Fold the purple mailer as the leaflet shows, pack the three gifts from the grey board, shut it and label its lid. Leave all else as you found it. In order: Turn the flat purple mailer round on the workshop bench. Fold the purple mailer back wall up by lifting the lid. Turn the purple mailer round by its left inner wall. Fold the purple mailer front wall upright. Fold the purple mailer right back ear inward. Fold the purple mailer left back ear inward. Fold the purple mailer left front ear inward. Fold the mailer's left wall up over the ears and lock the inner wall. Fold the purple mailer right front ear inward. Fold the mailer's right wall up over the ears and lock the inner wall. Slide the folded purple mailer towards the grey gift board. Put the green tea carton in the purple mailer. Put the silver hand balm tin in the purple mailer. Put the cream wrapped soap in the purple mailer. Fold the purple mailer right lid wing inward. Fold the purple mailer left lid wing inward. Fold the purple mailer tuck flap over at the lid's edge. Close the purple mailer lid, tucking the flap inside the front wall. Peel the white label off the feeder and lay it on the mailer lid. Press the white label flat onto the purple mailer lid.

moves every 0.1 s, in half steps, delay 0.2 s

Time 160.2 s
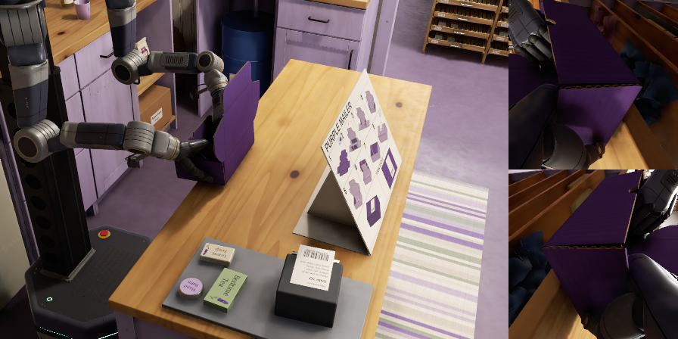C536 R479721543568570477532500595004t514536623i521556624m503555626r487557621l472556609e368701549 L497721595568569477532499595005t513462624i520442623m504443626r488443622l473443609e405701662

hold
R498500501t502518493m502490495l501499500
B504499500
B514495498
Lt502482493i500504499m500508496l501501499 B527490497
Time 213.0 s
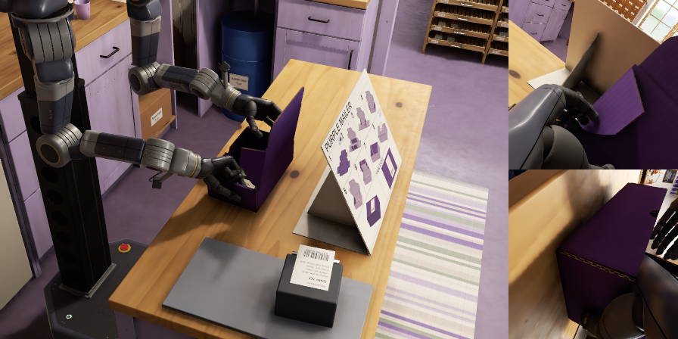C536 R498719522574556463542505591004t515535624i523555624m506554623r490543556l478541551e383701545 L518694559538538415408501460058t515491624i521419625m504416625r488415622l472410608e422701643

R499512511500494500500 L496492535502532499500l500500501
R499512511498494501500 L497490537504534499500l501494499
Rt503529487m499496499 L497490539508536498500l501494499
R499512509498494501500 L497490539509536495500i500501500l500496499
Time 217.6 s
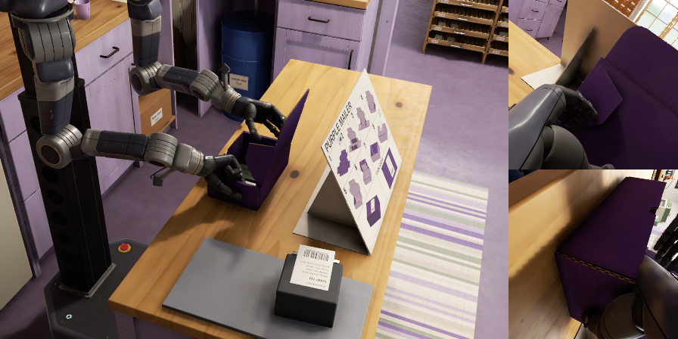C536 R498719524573556460540513591004t514537623i522557625m506555623r490543555l478542551e383701544 L518694556536537415408500461060t515491624i521416625m504416625r488415622l472413610e424701643

L495500516501512502500t500502500i501496500m500498500r500498500l500498500
L485496532503526503500t500510500i501486500m500490500r500489500l500492497
L481492539504530501500t500514501i500475498m500482500r500483500l500487495
L483490539504532501500t500523496i500470493m500479498r500476497l500483491
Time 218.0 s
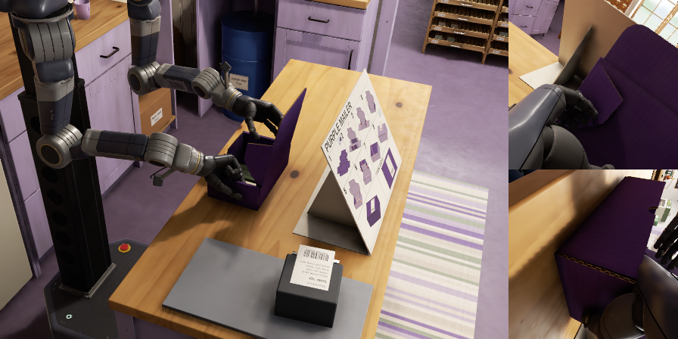C536 R498719524573556460540513591004t514537623i522557625m506555623r490543555l478542551e383701544 L517694558530538413405499468062t515492624i522415625m504414625r488414622l472411609e422701643

L491494540506536500500t500522493i499467484m500475492r500477492l499476485
L501496544508540498500t502524488i499466474m500474485r500475485l498478483
L506496546509542495500t499521485i500471472l497481482
L513496557512548490500t497514489i500494491
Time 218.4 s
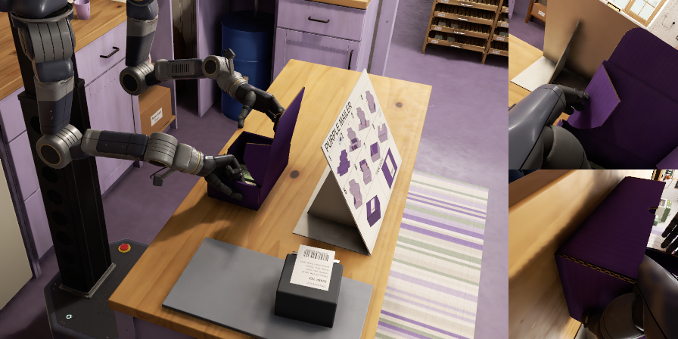C536 R498719524573556460540513591004t514537623i522557625m506555623r490543556l478542551e383701544 L513693567507542410400500492096t515518620i521379617m504386621r488385617l472390598e416701642

L521496569516556485500t499506494i500506502m500495495r500494495
L525492574520556477500t501502497i500510507m500497497
L523490568525550472500i500505504r500498498
L522484537535532471500e580484522
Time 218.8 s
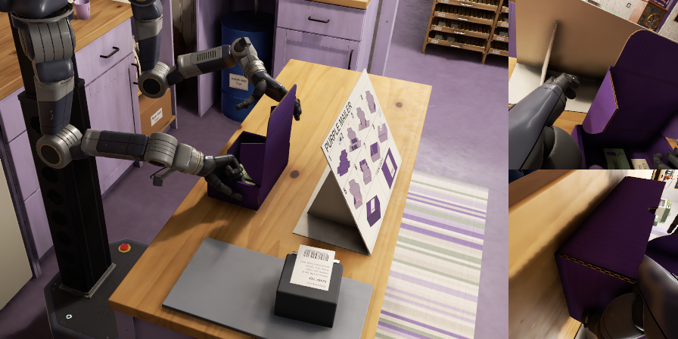C536 R498719524573556460540513591004t514537623i522557625m506555623r490543555l478542551e383701544 L516692581478552418405508530096t514536607i521366604m504371609r487370605l470377586e429701640

L521474502545512470500
L527464479552500465500
L538456467555496460500
L549450462552494457500
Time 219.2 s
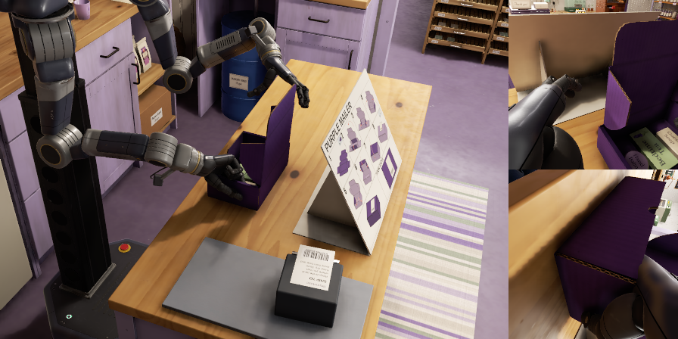C536 R498719524573556460540513591004t514537623i522557625m506555623r490543556l478542551e383701544 L521689588478578442416515552096t516537606i521370606m504370608r487369604l470377586e447698644

L552446459547494456500
L551448461538494461500
L543452464528494468500
L514462443512496478500
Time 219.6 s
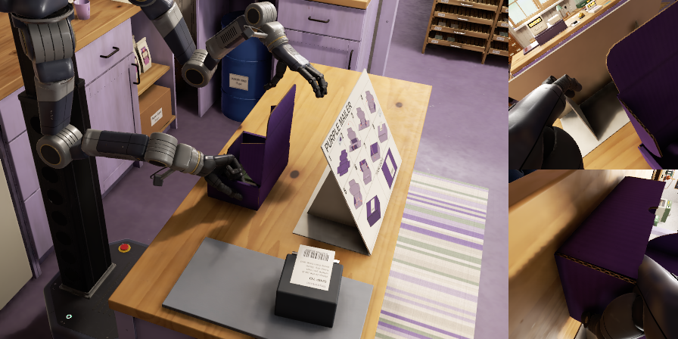C536 R498719524573556460540513591004t514537623i522557625m506555623r490543555l478542551e383701544 L533678582508597476419521556096t516537606i521370606m504370608r487369604l470377586e464691642

L483472415500500485500
L462484403495500489500
L450496404493500492500
L437518425493500492500
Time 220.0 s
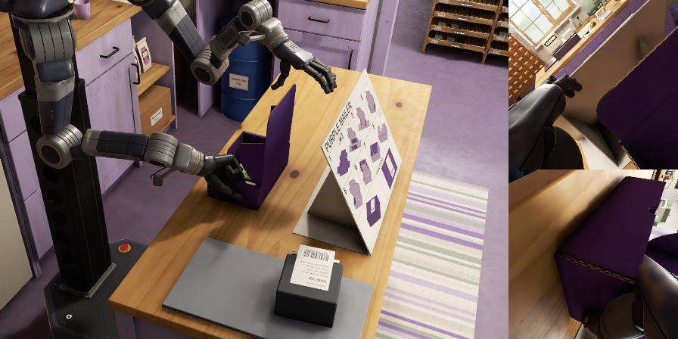C536 R498719524573556460540513591004t514537623i522557625m506555623r490543555l478542551e383701544 L535671567523596484422528556096t516537606i521370606m504370608r487369604l470377586e472685636

L429538451493500492500
L430546477490500488500
L440544495487500483500
L461542502479500473500
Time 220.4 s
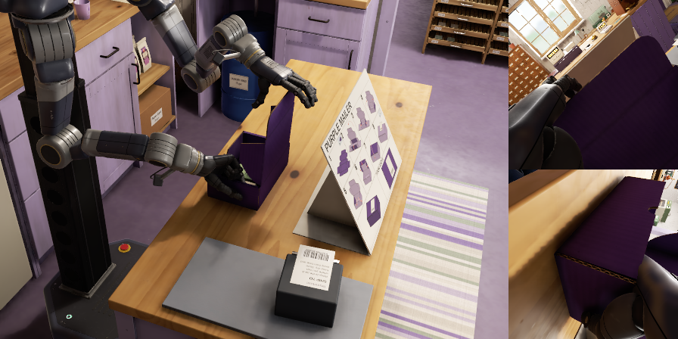C536 R498719524573556460540513591004t514537623i522557625m506555623r490543555l478542551e383701544 L522676553530593479424537554096t516537606i521370606m504370608r487369604l470377586e466689630

L482550497475500466500i501500501
L503560491476500470500i501501501
L522572483478500477500
L538576480480500483500l500501501
